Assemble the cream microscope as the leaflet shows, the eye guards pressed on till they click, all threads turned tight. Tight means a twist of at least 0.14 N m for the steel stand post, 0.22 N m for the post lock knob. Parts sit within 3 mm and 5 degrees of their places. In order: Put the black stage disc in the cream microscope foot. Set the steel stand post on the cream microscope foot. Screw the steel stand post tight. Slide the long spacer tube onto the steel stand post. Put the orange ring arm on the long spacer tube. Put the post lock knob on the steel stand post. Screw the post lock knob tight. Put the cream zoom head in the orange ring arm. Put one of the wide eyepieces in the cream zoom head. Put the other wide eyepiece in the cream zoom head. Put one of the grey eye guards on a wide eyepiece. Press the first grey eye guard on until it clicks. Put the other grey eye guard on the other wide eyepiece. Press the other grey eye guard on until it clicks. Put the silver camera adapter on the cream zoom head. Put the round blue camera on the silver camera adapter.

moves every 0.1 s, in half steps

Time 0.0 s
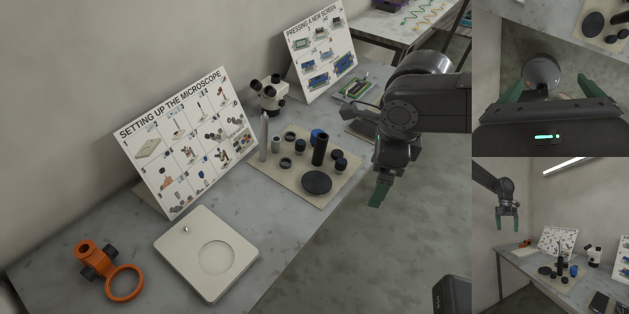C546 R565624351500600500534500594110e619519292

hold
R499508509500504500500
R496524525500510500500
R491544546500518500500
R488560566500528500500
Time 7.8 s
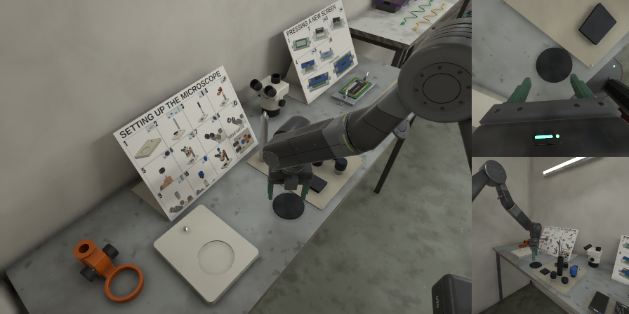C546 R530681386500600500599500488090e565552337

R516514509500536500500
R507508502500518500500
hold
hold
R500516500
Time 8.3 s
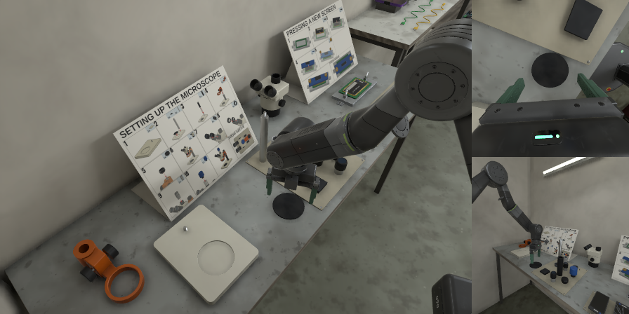C546 R532683387500600500596500471109e565553338

R500534500
R500540500
R501534497
R501528497
R501522497
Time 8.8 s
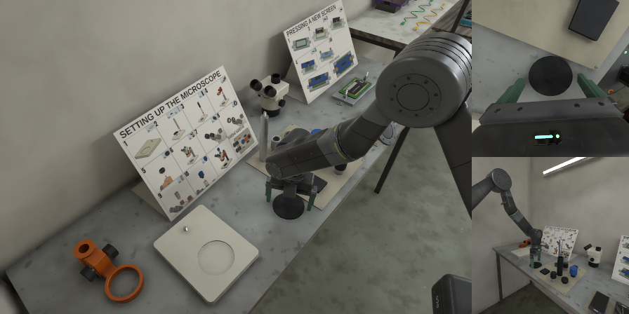C546 R532693388500600500596500471109e561559342

R502512499
hold
hold
R501498497500500500460
R501498497500500500460
R501498497500500500460
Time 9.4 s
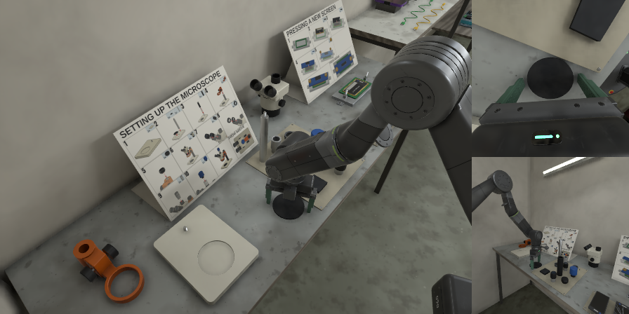C546 R532695388500600500596500471108e560560342

R501498497500500500460
R501498497500500500490
R501498497500500500490
R500498500500500500490
hold
R501498497
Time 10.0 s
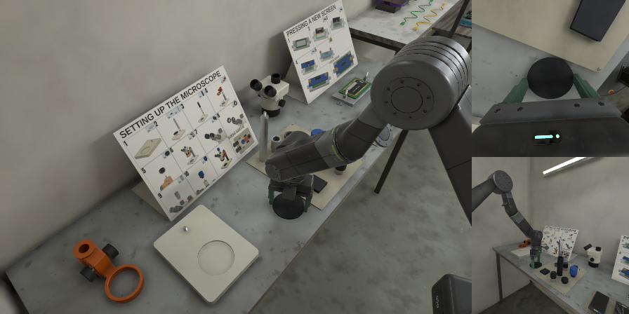C546 R532695388500600500596500471092e560560342

hold
hold
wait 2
R499482498503498501500
R496466495503494501500
R480462480500484500500
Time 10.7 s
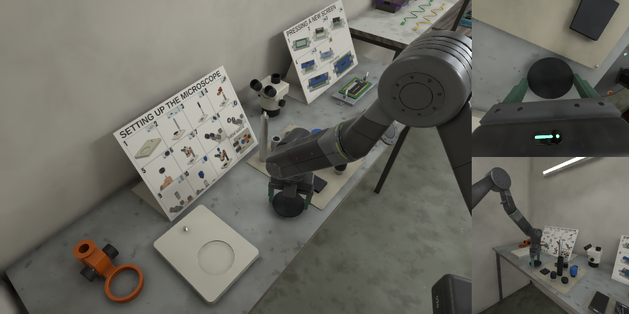C546 R531690387500600501597500475092e562558341

R457466463499470498500
R432470442500448500500
R416472428500428500500
R410476422500414500500
R407478419498408501500
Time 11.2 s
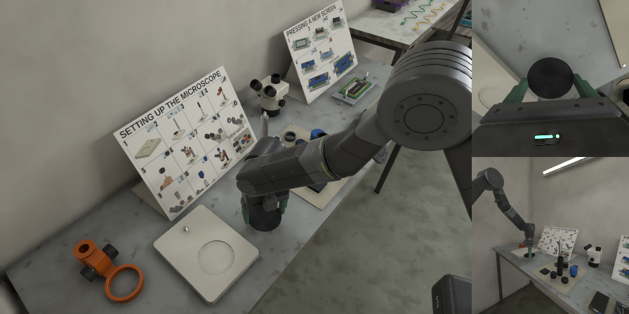C546 R510683369500600501593500537092e555555327

R407480419498406501500
R407482421500408500500
R410486422500416500500
R416490428498428501500
R434498443498448501500
